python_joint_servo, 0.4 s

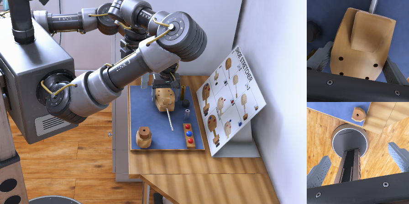R joints 135 34 -88 137 -78 45 -161, 337 -193 333, 0 0 -100, 0 -100 0, 110. L joints 97 -20 -128 47 -62 31 -135, 598 -56 45, 0 -2 -100, -88 48 -1, 88. Torso joints 706. Base. Camera -272 -1082 1057, 49 62 -61, 81 -58 6
right.servo_j([2.360, 0.587, -1.535, 2.385, -1.365, 0.786, -2.815])
right.gripper.move(0.110)
left.servo_j([1.693, -0.345, -2.230, 0.823, -1.075, 0.549, -2.363])
left.gripper.move(0.088)
torso.move(0.706)
base.move(0.000, 0.000, 0.000)

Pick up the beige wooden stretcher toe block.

right.servo_j([2.370, 0.591, -1.533, 2.377, -1.371, 0.799, -2.827])
left.servo_j([1.673, 0.087, -1.774, 1.463, -1.050, 0.092, -2.063])
left.gripper.move(0.078)
torso.move(0.701)
